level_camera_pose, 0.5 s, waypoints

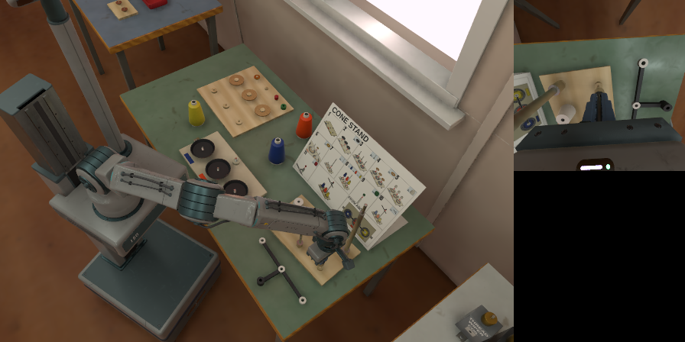R 199 1148 478, 0 100 1, -81 1 -59, 7. Base. Camera 1236, 0 82 58, 100 0 0
R550787369500600501419501441007 B500500500

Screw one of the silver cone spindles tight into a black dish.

R529774381500600501419501441000 B501500500
